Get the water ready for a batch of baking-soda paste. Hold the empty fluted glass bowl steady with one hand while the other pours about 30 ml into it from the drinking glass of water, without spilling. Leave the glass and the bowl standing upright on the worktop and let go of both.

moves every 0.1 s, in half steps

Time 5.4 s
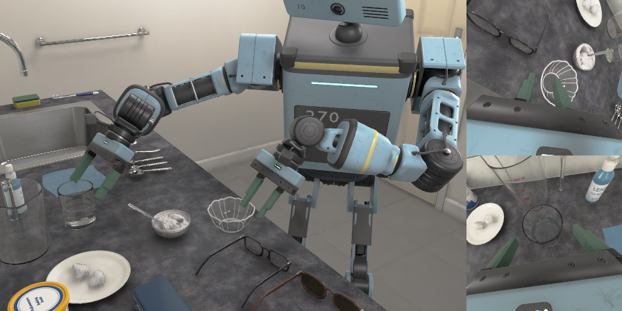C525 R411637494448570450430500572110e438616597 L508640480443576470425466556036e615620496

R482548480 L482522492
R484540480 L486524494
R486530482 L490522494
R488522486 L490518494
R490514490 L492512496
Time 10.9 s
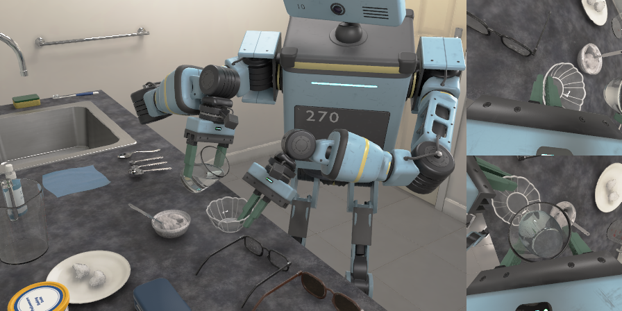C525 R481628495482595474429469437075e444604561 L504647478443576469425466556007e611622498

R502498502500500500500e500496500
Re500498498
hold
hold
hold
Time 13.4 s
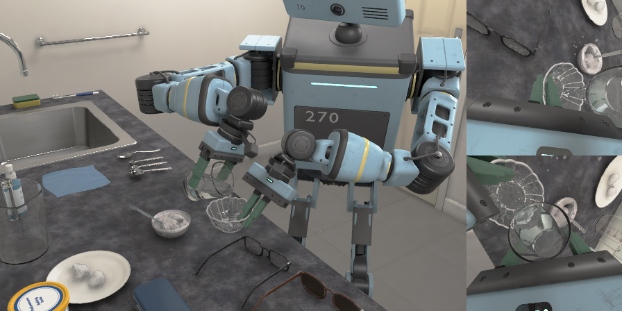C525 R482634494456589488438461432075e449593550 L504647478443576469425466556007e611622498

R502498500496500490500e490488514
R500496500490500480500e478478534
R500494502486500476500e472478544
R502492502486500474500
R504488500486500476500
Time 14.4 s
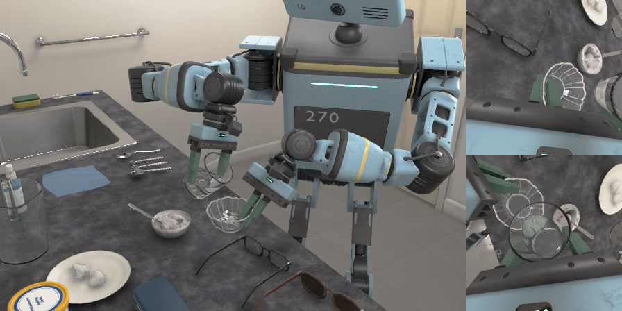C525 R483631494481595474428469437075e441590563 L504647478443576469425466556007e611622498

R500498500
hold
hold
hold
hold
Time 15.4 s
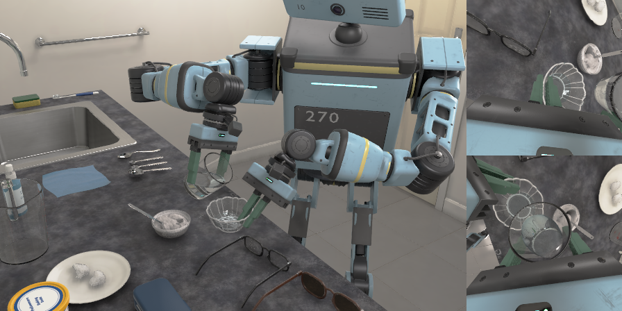C525 R483631493481595474428469438075e441590563 L504647478443576469425466556007e611622498

hold
hold
hold
hold
hold
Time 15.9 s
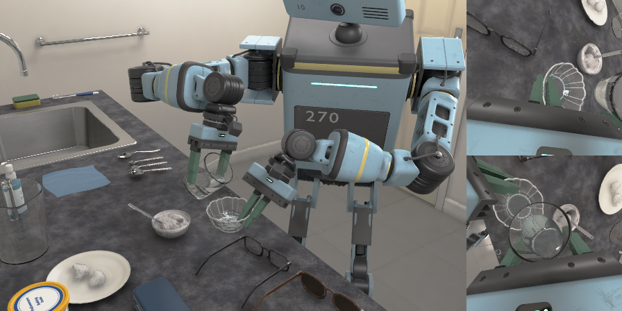C525 R483631493481595474428469438075e441590563 L504647478443576469425466556007e611622498

hold
hold
hold
hold
hold
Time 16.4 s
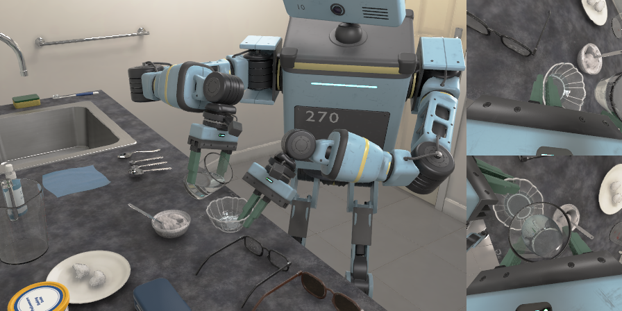C525 R483631493481595474428469438075e441590563 L504647478442576469425466556007e611622498

hold
hold
hold
hold
hold
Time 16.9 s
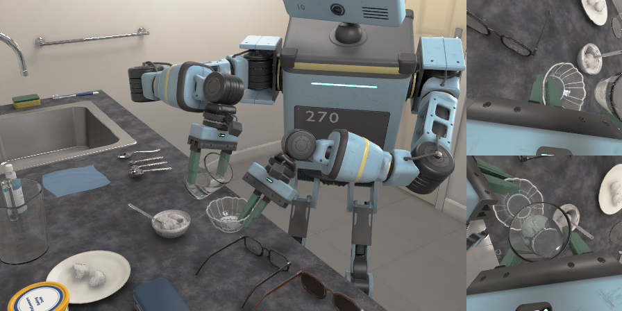C525 R483631493481595474428469438075e441590563 L504647478442576469425466556007e611622498

hold
hold
hold
hold
hold
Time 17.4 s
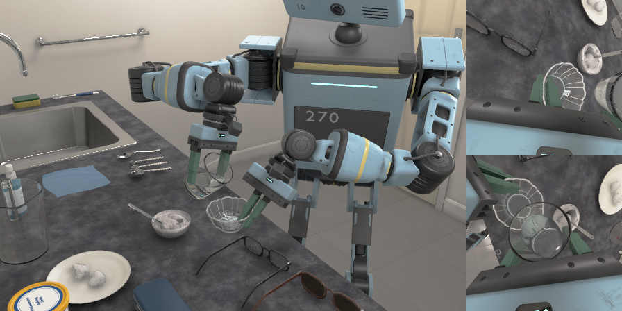C525 R483631493481595474428469438075e441590563 L504647478442576469425466556007e611622498

hold
hold
hold
hold
hold
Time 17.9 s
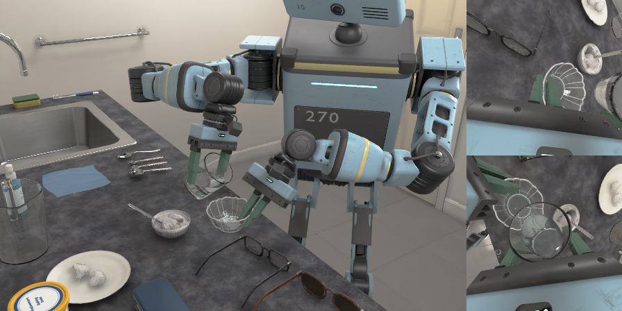C525 R483631493481595474428469438075e441590563 L504647478443576469425466556007e611622498

hold
hold
hold
hold
hold
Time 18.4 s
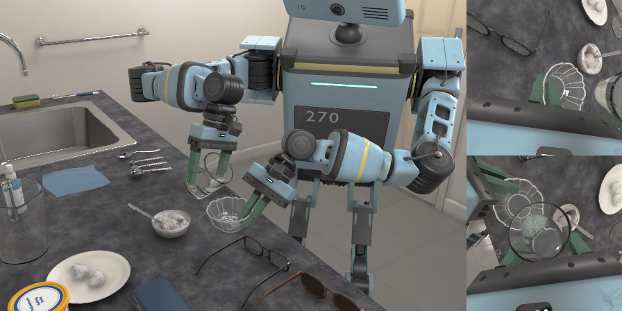C525 R483631493481595474428469438075e441590563 L504647478443576469425466556007e611622498

hold
R494496500496502498500
R488496498494506498500
R476494498488510496500
R466492496482514494500
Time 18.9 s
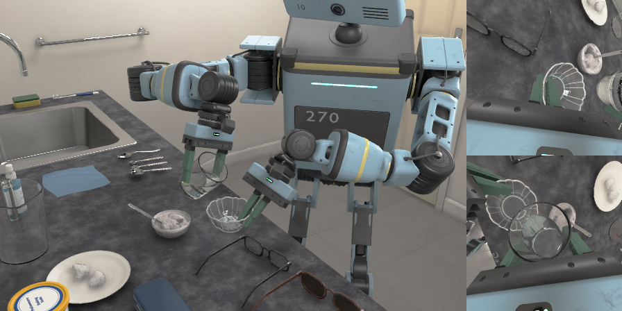C525 R479631493482593469425466444075e440590566 L504647478442576469425466556007e611622498

R456490496478518492500
R452488494476520492500
R450486494476522492500
R448486494476524492500
R448488494476524490500
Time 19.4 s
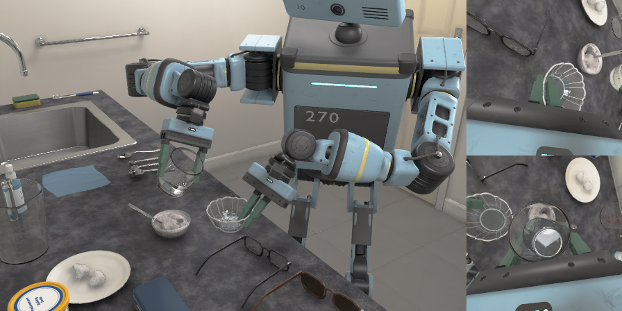C525 R465628491480586453413463468075e436592580 L504647478443576469425466556007e611622498

R448488496478524490500
R448488496478524490500e494494542
R448488496478526488500e494492544
R446488496480526488500
R446492496482526488500
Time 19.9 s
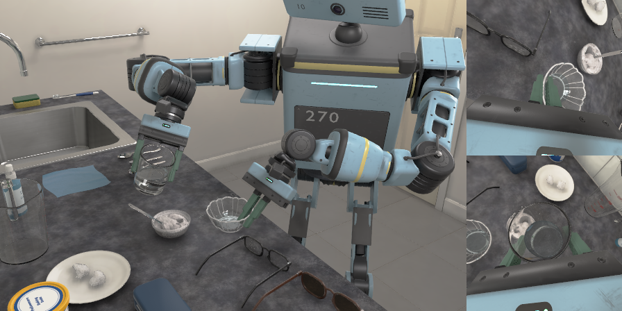C525 R451625490476578442405469497075e434591591 L504647478443576469425466556007e611622498

R448494496482526488500
R448496496482526486500
R446498496482528486500
R446500498484528486500
R448502498486528486500
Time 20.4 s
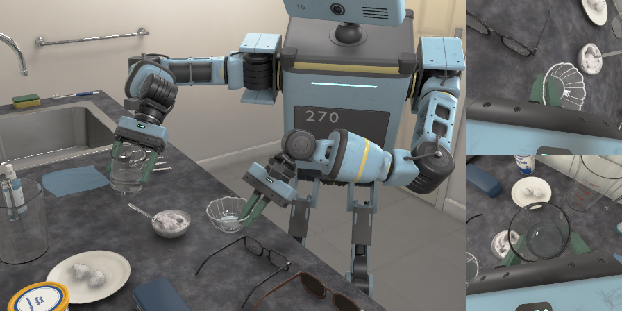C525 R436625489470572437405482525075e434591597 L504647478443576469425466556007e611622498

R446508498486528486500
R444516498486530488500
R442524498488530488500
R442532498492532488500
R442538500494532490500
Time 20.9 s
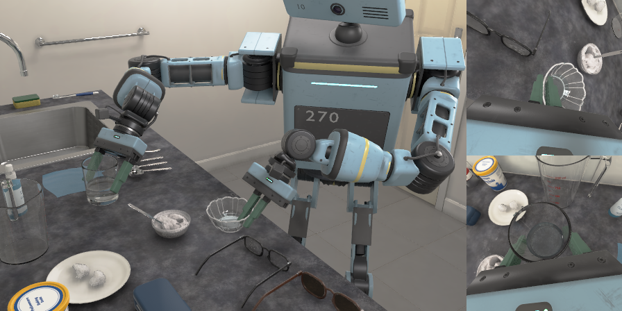C525 R421632489460570440415497553075e434593598 L504647478443576469425466556007e611622498

R442540500494530494500
R444540500496528498500
R452538502498526500500
R462534502500520500500
R476528502500512500500
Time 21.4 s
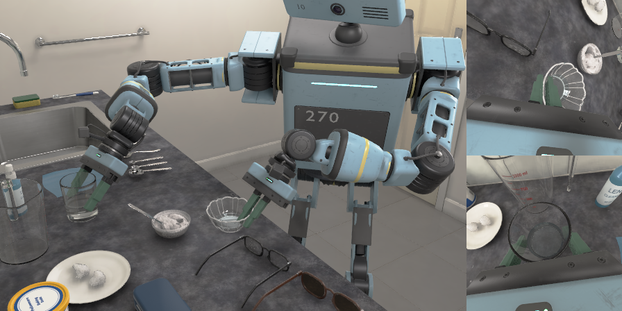C525 R408642490449569449429500570075e434596594 L504647478443576469425466556007e611622498

R488524500500506500500
R496520500
R500516500500502500500
R502510500
R502504500
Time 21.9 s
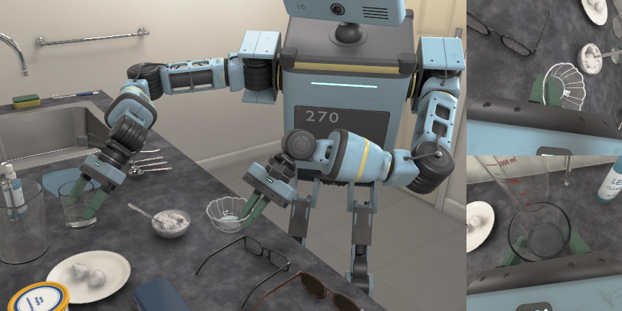C525 R407647489448569450431500572075e434597592 L504647478443576469425466556007e611622498

hold
hold
R500498500
hold
hold
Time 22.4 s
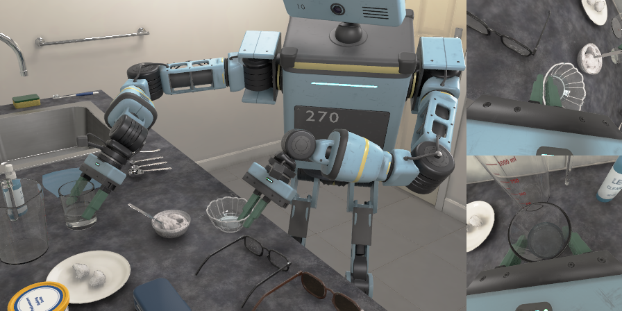C525 R407647489448569450431500572075e434597592 L504647478443576469425466556007e611622498

hold
R500498500
hold
hold
hold
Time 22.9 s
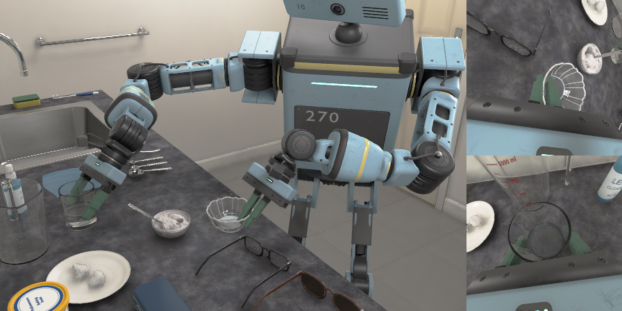C525 R407647489448569450431500572075e434597592 L504647478443576469425466556007e611622498

R500500500500500500533 L500500500500500500533
hold
hold
hold
L500500500
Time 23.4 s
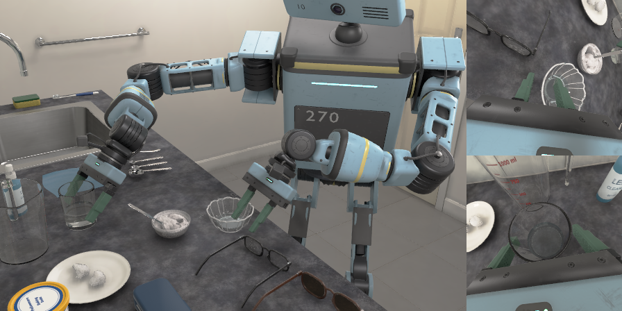C525 R407647489448569450431500572108e434597592 L504647478443576469425466556040e611622498

hold
R502500502 L502498500
R506496506 L504494502
R510488512 L506486504
R520474522 L512476506
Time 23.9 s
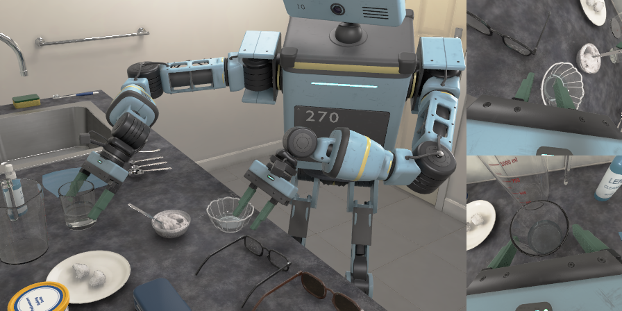C525 R409645491448569450431500572108e434597594 L505645478443576469425466556040e612622498

R528462528 L518468510
R532454534 L526460514
R534454534 L532456516
R534448534500500500500 L536452520
R534444534 L540450522
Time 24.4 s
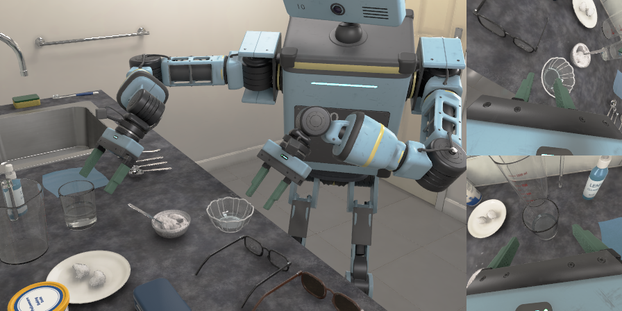C525 R418632500448569450431500572108e434593602 L513634483442576469425466556040e617619495

R532438534 L542450524
R530440532 L540456522
R522454522 L530466516
R514472512 L518480510
R504486506 L508490504
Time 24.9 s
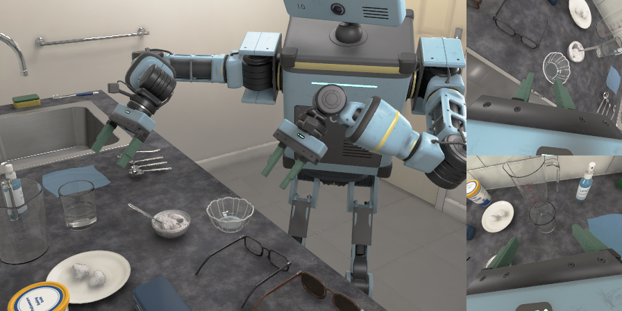C525 R424620506448569450430500572108e434590607 L521624487442576469425466556040e622616492

hold
hold
hold
hold
hold
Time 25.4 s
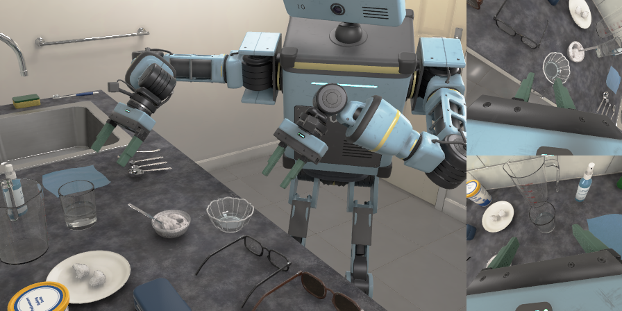C525 R424620506448569450431500572108e434590607 L521624487443576469425466556040e622615492

hold
hold
hold
hold
hold
